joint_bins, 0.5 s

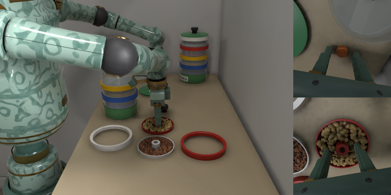R joints 83 2 -105 74 -124 86 -129, 461 33 855, 0 -1 -100, 0 100 -1, 48. L joints 68 63 -82 70 107 -83 31, 475 507 842, -1 1 -100, 0 100 1, 42. Torso joints 352. Base. Camera 432 -853 1324, -1 92 -40, 100 -1 -4

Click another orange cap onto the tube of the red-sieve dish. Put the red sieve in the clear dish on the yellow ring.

125 126 127 123 128 125 126 51 125 125 128 124 127 131 125 5 128 128 128 128
